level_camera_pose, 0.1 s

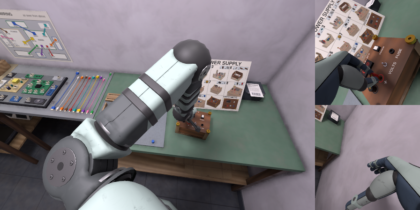R 520 215 -184, 0 100 0, 69 0 73, 81, tips 13 -10 103, 18 89 104, 3 90 105, -11 90 102. L 165 655 417, 2 100 4, -59 4 -81, 2, tips 14 -29 105, 13 -48 106, 5 -38 53, -9 -36 47. Base. Head 43 52. Camera 764, 0 79 62, 100 0 0
R630554204500600500569500573081t500500500i500500500m500500500r500500500 L541664354502600504441504419002t500500500i500500500m500500500r500500500 B500500500 E500500

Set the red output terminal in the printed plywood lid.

L541665354502600503441504419000t500487496i503515494
